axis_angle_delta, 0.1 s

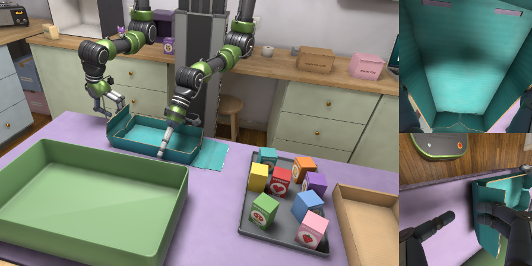R 438 -200 56, 3 50 -86, 4 86 50, 33, tips 0 -26 129, 12 24 130, -12 24 131. L 490 37 21, -2 -20 -98, 100 -4 -1, 126, tips 0 104 126, 12 -103 128, -12 -101 130. Base. Camera 1205 279 577, -81 -15 -57, -23 97 6

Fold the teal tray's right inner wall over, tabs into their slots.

right position: 0.4 4.0 0.9; rotation: -0.02 -1.00 0.00 2.0; gripper: 3.3; thumb: 0.0 0.0 0.0; index: 0.0 0.0 0.0; middle: 0.0 0.0 -0.1
left position: -0.1 0.0 -1.2; rotation: -0.61 -0.79 -0.08 0.7; thumb: 0.0 -0.4 0.4; index: 0.0 1.3 1.0; middle: 0.0 -0.2 -0.2
base: 0.0 0.0 0.0
